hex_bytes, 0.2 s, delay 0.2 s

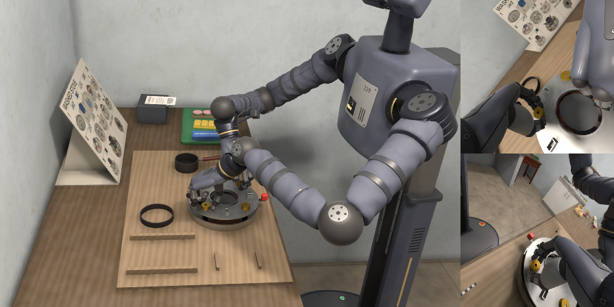R 72 803 1282, 0 100 0, 46 0 -89, 22, tips 15 28 124, 24 65 125, 6 66 125, -10 40 66, -21 39 59. L -23 804 1160, 0 100 -1, 96 -1 -29, 21, tips 15 -28 124, 24 -64 125, 6 -64 126, -10 -41 66, -21 -39 60. Base. Camera 1732, 3 48 87, 100 -5 0

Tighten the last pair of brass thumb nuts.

8058007FF804803C14F8280085D7DF7FD7E37F08007D77F28008007F180D8007F37F88037FB803801BF4F758017BB7E77F381D7F38008257F28008007F380D8007F3800800800
